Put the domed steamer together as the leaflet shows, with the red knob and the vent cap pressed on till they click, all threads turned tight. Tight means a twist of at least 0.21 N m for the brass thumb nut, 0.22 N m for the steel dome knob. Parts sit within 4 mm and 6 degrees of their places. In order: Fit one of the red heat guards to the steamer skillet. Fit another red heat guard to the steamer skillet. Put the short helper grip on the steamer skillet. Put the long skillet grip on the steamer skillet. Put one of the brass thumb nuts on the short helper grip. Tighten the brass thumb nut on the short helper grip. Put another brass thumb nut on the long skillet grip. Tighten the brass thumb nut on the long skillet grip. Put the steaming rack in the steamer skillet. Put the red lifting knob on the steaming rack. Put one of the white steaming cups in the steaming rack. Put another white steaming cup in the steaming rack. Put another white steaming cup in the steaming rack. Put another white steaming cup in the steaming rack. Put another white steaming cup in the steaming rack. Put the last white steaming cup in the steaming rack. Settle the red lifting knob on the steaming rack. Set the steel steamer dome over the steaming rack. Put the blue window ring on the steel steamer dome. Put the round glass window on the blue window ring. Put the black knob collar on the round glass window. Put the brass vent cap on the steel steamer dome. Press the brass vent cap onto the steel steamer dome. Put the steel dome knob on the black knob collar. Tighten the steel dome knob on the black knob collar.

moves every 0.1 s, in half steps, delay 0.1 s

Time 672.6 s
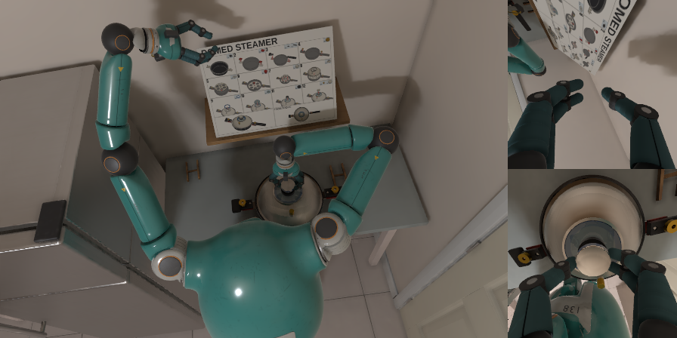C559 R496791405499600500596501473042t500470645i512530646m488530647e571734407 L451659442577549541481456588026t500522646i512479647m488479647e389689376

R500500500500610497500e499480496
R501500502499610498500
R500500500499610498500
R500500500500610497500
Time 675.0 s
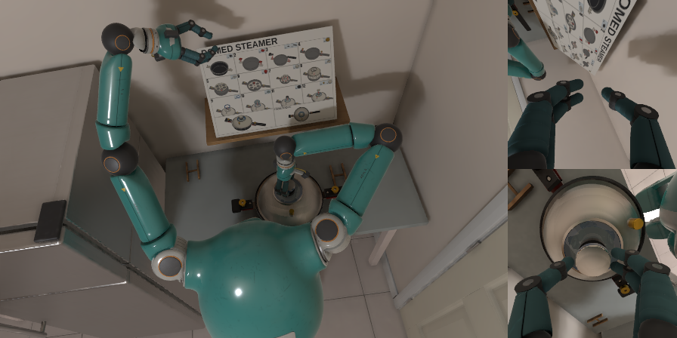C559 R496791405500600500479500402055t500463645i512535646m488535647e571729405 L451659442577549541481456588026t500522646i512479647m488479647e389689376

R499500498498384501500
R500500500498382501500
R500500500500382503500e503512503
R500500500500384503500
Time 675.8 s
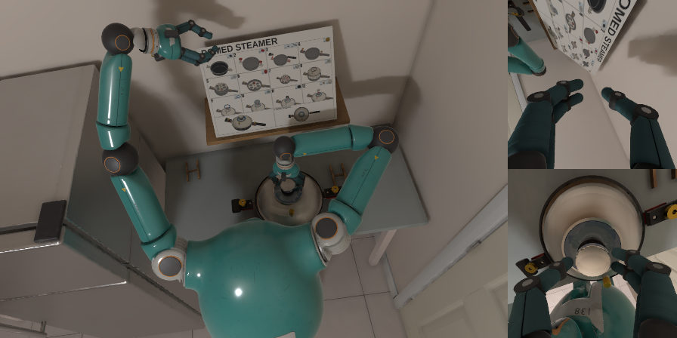C559 R496791405500600500600500498055t500463645i512536646m488536647e570736407 L451659442577549541481456588026t500522646i512479647m488479647e389689376

R500500500500382503500
R500500500500384503500e501516504
R500500500501384502500
R502500499500382500500
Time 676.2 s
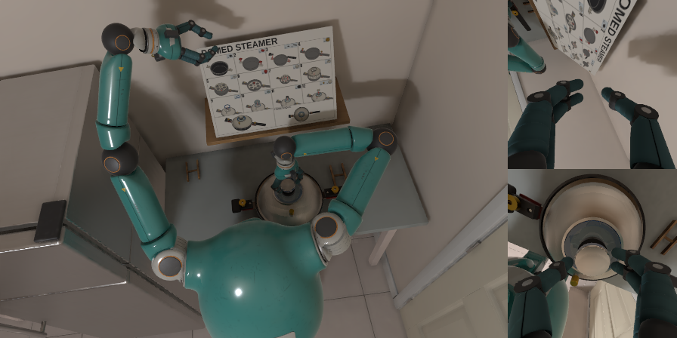C559 R496791405500600500565500576055t500463645i512536646m488536647e570740409 L451659442577549541481456588026t500522646i512479647m488479647e389689376

R500500500498384501500e498516504
R500500500498384501500
R500500500500384503500
R500502500500384503500
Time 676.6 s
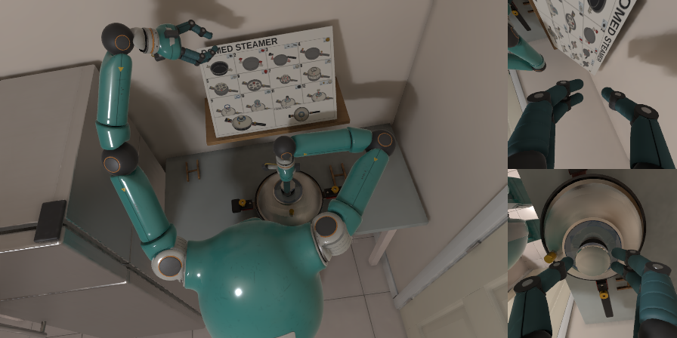C559 R496791405500600500483500599055t500463645i512536646m488536647e570744410 L452659442577549541481456588026t500522646i512479647m488479647e389689376

R501500502500384503500e500514503
R501500502500384500500
R500500500500384500500
R500500500498390501500
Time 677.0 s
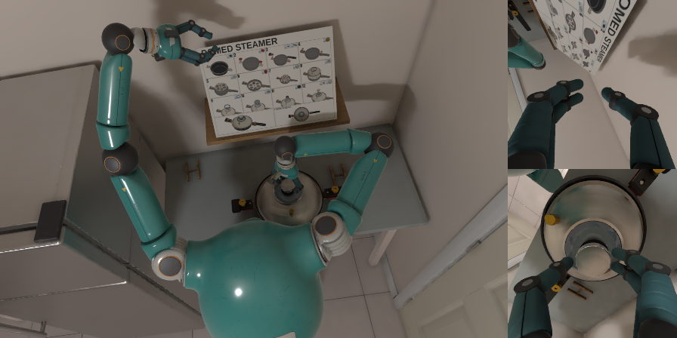C559 R496791405500600500413500550055t500463645i512536646m488536647e569748411 L452659442577549541481456588026t500522646i512479647m488479647e389689376

R500500500498432501500
hold
hold
hold
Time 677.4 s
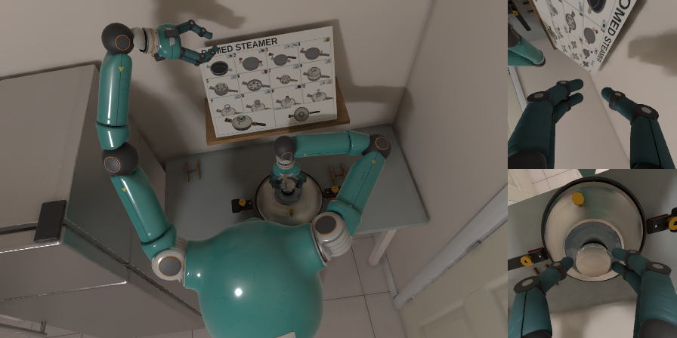C559 R496791405500600500401500511055t500463645i512536646m488536647e569750411 L451659442577549541481456588026t500522646i512479647m488479647e389689376

Rt500505500i500495500m500495500
hold
Rm500495500
Rt500505500i500495500m500495500
Rt500505500i500495500m500495500
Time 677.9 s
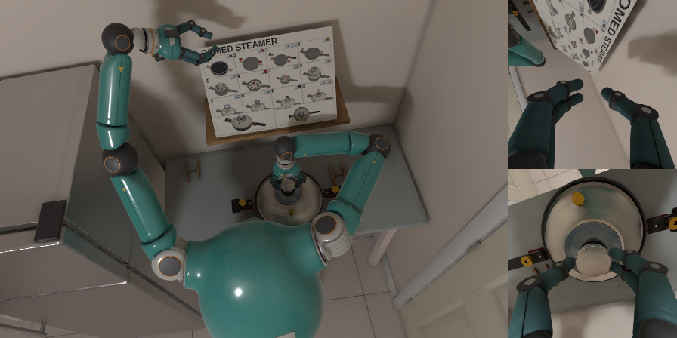C559 R496791405500600499401500511044t500469645i512530646m488530647e569750411 L451659442577549541481456588026t500522646i512479647m488479647e389689376

Rt500499500i500499500m500501500
Rt500506499i500495499m500495499
Rt500514496i500490497m500489497
Rt500521494i500485496m500484496
Rt500519494
R500500500500524500500t500520494i500485496m500484496e505488496
R500500500500568500500
R500500500502598499500
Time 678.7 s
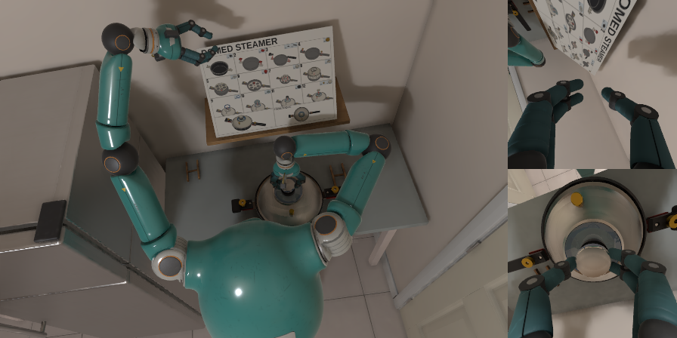C559 R496791405500600499403500525042t500470645i512529646m488530646e569748411 L452659442577549541481456588026t500522646i512479647m488479647e389689376

R498500501500608497500
R498500501499610498500e503480495
R500500503500610500500
R501500502502610499500
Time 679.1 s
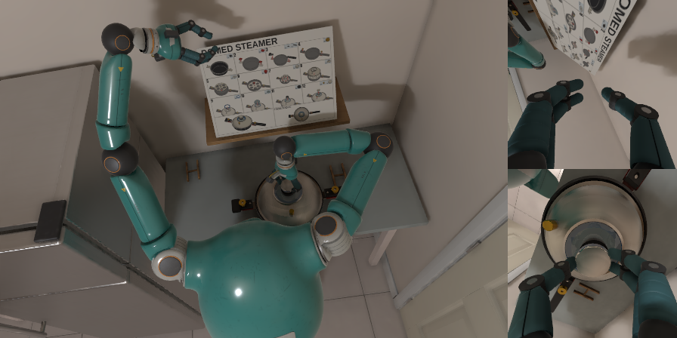C559 R496791405499600499452500587042t500470645i512529646m488530646e570744410 L452659442577549541481456588026t500522646i512479647m488479647e389689376

R500500500500610497500
R500500500500610497500e502480496
R500500500502612499500
R501500502502610499500
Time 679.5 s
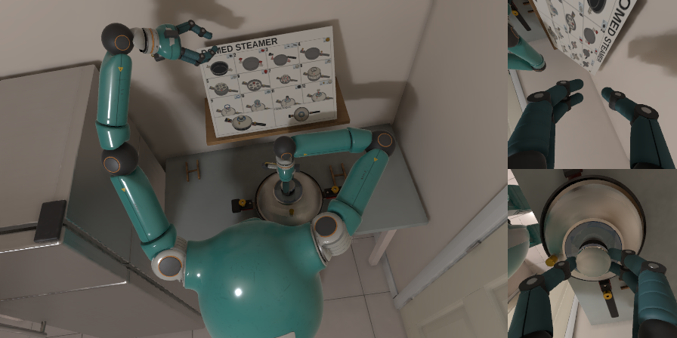C559 R496791405500600500532500595042t500470645i512529646m488530646e570741409 L451659442577549541481456588026t500522646i512479647m488479647e389689376

R501500502499610498500
R501500502499610498500e501480494
R501500502502610499500
R501500502502610499500
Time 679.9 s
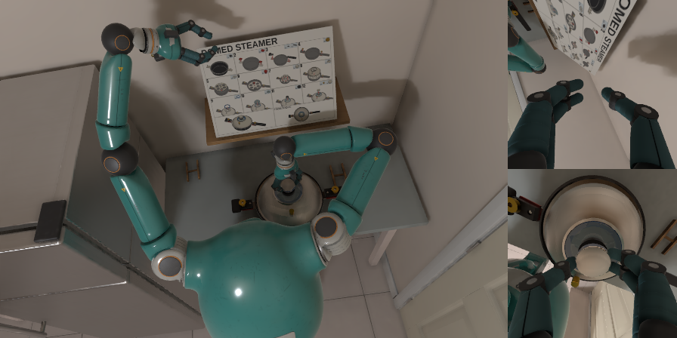C559 R496791405500600500591500540042t500470645i512529646m488530646e571737408 L451659442577549541481456588026t500522646i512479647m488479647e389689376

R503500500500610497500
R503500500500612497500e499480496
R501500502500610497500
R502500499499610498500
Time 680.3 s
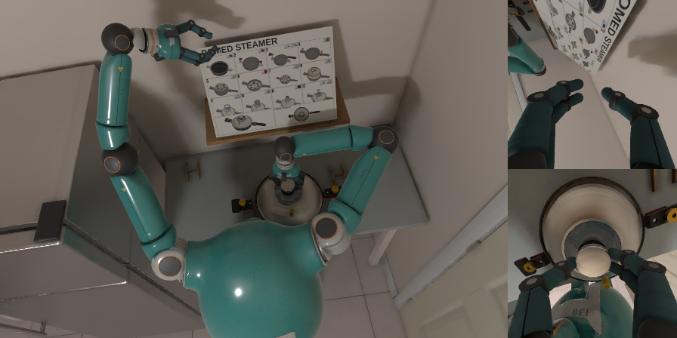C559 R496791406500600501587500451042t500470645i512529646m488530646e570734407 L451659442577549541481456588026t500522646i512479647m488479647e389689376

R502500499500612500500
R502500499500610497500e496482495
R502500499500610497500
R500500500499610498500
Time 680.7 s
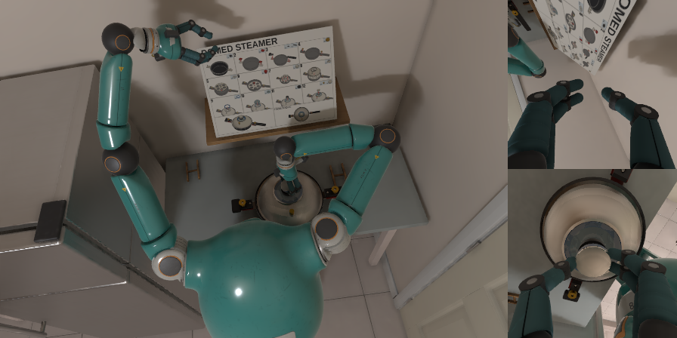C559 R496791406500600501522501402042t500470645i512529646m488530646e571730406 L451659442577549541481456588026t500522646i512479647m488479647e389689376

R500500500499610498500e499484496
R500500500499610498500
R500500500499610498500
R500500500500610500500
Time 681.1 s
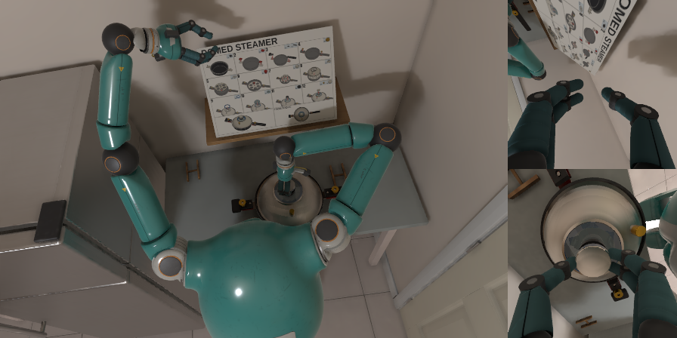C559 R496791405501600500443500418042t500470645i512529646m488530646e570727405 L451659442577549541481456588026t500522646i512479647m488479647e389689376

R499500498500610500500e498482491
R500500500500586500500
R498500501500542500500
hold
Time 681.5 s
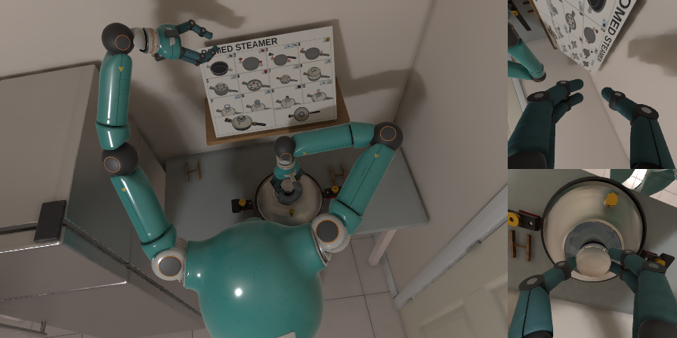C559 R496791405500600500407500463042t500470645i512529646m488530646e570725403 L452658442577549541481456588026t500522646i512479647m488479647e389689376

hold
hold
R500500500500496500500t500510498i500492499m500492499
R500500500500494500500t500499500i500499500m500499500
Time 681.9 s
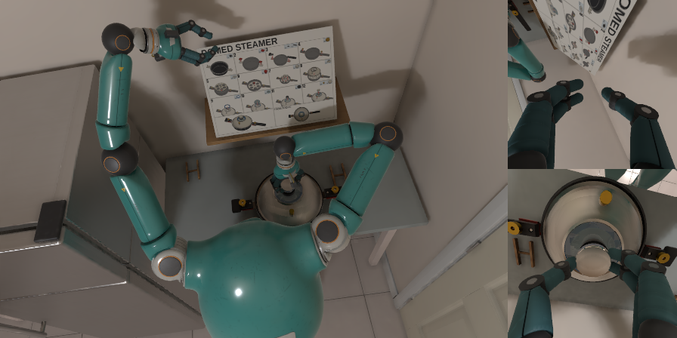C559 R496791405500600500407500464042t500470645i512530646m488530646e570725403 L452659442577549541481456588026t500522646i512479647m488479647e389689376

R500502500500492500500t500498500i500501500m500501500
R500502500500484500500t500497500i500503500m500503500
R501500502498450501500t500497500i500504500m500504500
R501500502498412501500t500497500i500504500m500504500
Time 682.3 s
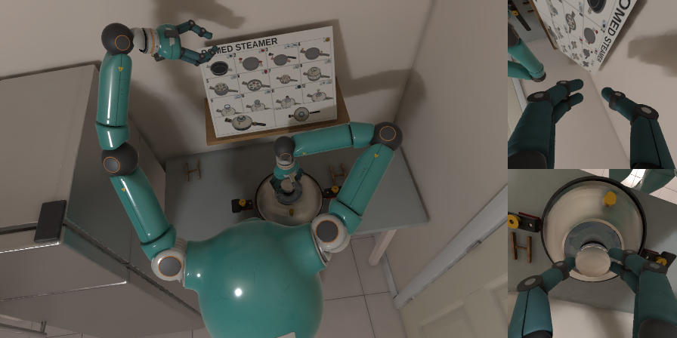C559 R496791405500600499421500439050t500466645i512533646m488533647e570726404 L451659442577549541481456588026t500522646i512479647m488479647e389689376

R500500500500394500500t500497500
R500500500501392502500e501512504
R500500500500392503500t500498500
R500500500498392501500i500501500m500501500
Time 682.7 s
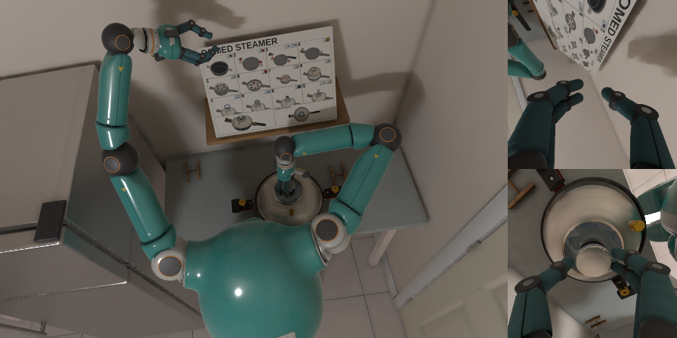C559 R496791405500600500490500400054t500464645i512535646m488535647e571729405 L451659442577549541481456588026t500522646i512479647m488479647e389689376

R498500501498392501500e497510505
R500500500500392503500
R499500498500392503500
R499500498500390500500
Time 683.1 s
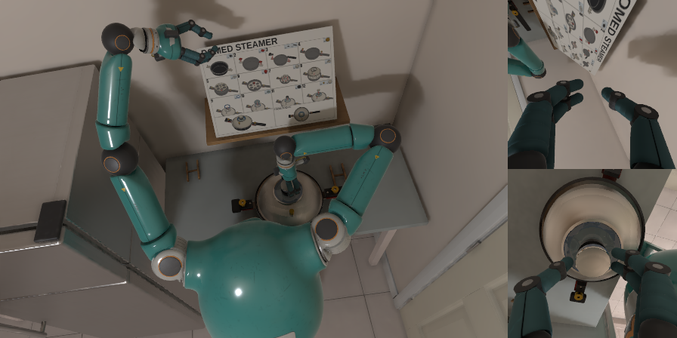C559 R496791405500600500558500418055t500463645i512535646m488536647e571732406 L452659442577549541481456588026t500522646i512479647m488479647e389689376

R500500500500392500500e497510505
R500500500500392503500
R500500500500392503500
R500500500500390500500
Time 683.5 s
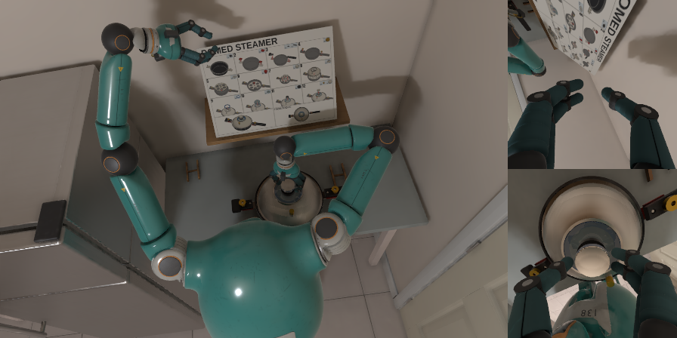C559 R496791405500600500599500486055t500463645i512535646m488536647e571736407 L451659442577549541481456588026t500522646i512479647m488479647e389689376

R500500500500390500500e495512507
R500500500498392501500
R499500498500392503500
R499500498500392503500e500514503
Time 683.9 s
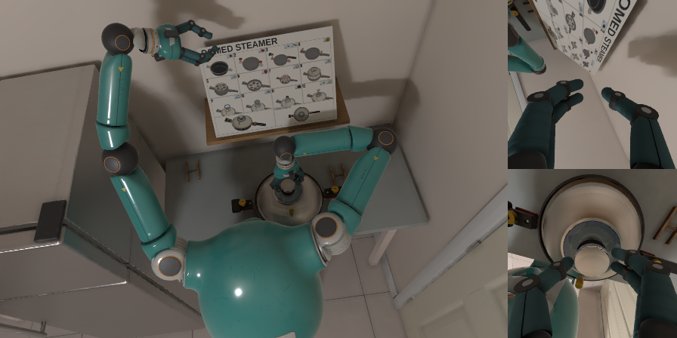C559 R496791405500600500577500564055t500463645i512535646m488536647e570739408 L451659442577549541481456588026t500522646i512479647m488479647e389689376

R502500499498392501500
R500500500498390501500
R500502500498390501500e499516506
R501500502501392502500
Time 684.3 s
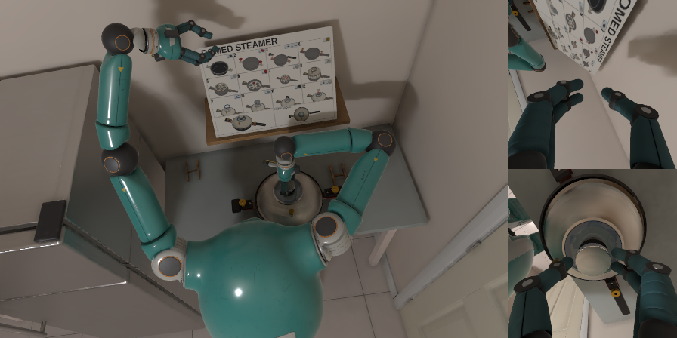C559 R496791405500600500506500600055t500463645i512535646m488536647e570743409 L451659442577549541481456588026t500522646i512479647m488479647e389689376

R502500499501392502500
R500500500498392501500
R500500500498392501500e498514504
R500500500500392503500
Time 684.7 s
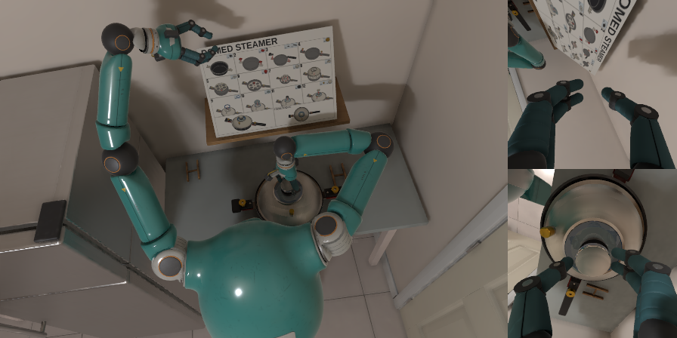C559 R496791405500600500431500573055t500463645i512535646m488536647e570746410 L452659442577549541481456588026t500522646i512479647m488479647e389689376

R500500500501392502500
R500500500500398500500e495514504
R500500500500434500500
hold
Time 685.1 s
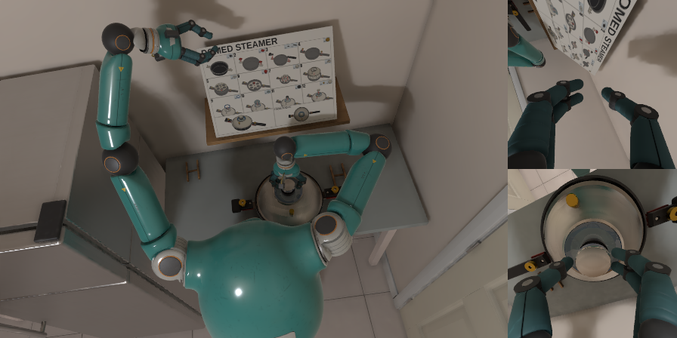C559 R496791405500600500401500512055t500463645i512535646m488536647e569749411 L452659442577549541481456588026t500522646i512479647m488479647e389689375

hold
hold
Rt500504500i500496500m500496500
Rt500505500i500495500m500495500
hold
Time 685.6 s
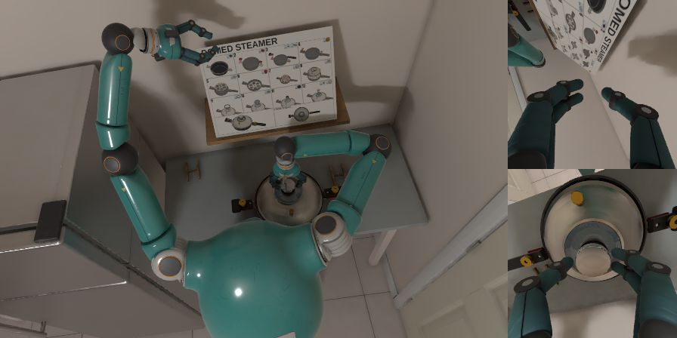C559 R496791405500600500401500512050t500466645i512533646m488533647e569749411 L451659442577549541481456588026t500522646i512479647m488479647e389689376

Rt500504500i500495500m500495500
Rt500505500i500495500m500495500
Rt500500501i500500501m500499500
Rt500507499i500495499m500495499
Rt500515496i500489497m500489497
R500502500500506500500t500520494i500485496m500485496
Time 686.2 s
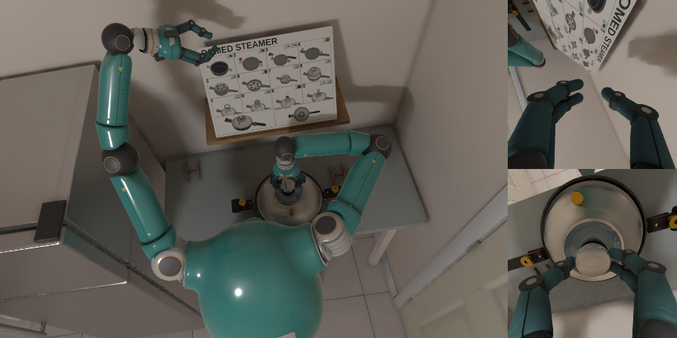C559 R496791405500600500401500512044t500469646i512530646m488530647e569749411 L451659442577549541481456588026t500522646i512479647m488479647e389689376

R500502500500544500500
R500500500500588500500t500520494i500484496m500484496
R500502500500606497500
R498502501500608497500e500478497
